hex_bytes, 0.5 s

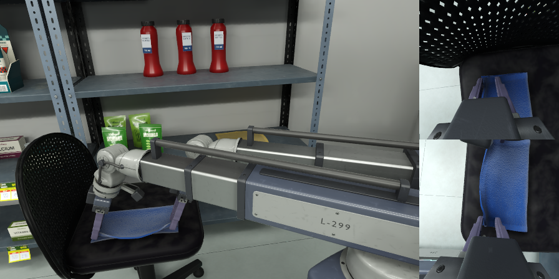R -120 526 630, -36 93 -4, -12 0 99, 28. L -329 526 602, -36 93 1, -11 -6 99, 28. Camera 1028, -1 40 92, 100 3 0

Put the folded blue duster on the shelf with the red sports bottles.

80C7C77BA8078C77F25B181A7CC7B47E18C78015AB
